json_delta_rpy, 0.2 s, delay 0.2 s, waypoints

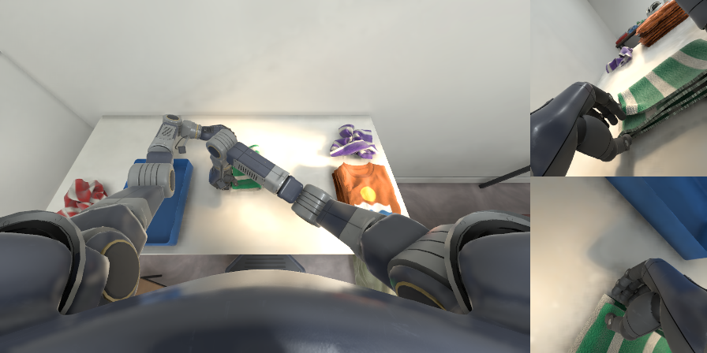R 395 136 32, 3 -42 -91, -6 90 -42, 27, tips 15 26 124, 21 68 126, 4 67 125, -13 68 122, -27 70 109. L 581 156 32, 3 -47 -88, -6 88 -47, 22, tips 15 -29 124, 21 -66 126, 4 -66 125, -12 -65 122, -28 -66 109. Base. Head 0 62. Camera 99 2 666, 47 0 -88, 0 -100 0

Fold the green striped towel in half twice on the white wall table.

{"right": {"position": {"x": -1.1, "y": 14.3, "z": 6.1}, "rotation": {"roll": 0.3, "pitch": -0.3, "yaw": 0.1}, "thumb": {"thumb_x": 0.0, "thumb_y": 0.1, "thumb_z": 0.0}, "index": {"index_x": -0.5, "index_y": -0.1, "index_z": -0.5}, "middle": {"middle_x": 0.0, "middle_y": -0.1, "middle_z": 0.0}, "ring": {"ring_x": 0.0, "ring_y": 0.1, "ring_z": 0.0}, "little": {"little_x": -0.3, "little_y": -0.5, "little_z": 0.2}}, "left": {"position": {"x": 0.2, "y": 13.4, "z": 5.1}, "rotation": {"roll": 0.3, "pitch": 0.1, "yaw": 0.2}, "grip": 0.25, "thumb": {"thumb_x": -0.1, "thumb_y": 1.0, "thumb_z": 0.0}, "index": {"index_x": 0.0, "index_y": -1.0, "index_z": 0.0}, "middle": {"middle_x": -0.1, "middle_y": 0.3, "middle_z": 0.0}, "ring": {"ring_x": -0.7, "ring_y": -2.5, "ring_z": -0.1}, "little": {"little_x": -0.1, "little_y": -2.6, "little_z": -0.1}}, "base": {"forward": 0.2, "left": 0.3, "turn_left": 0.0}}
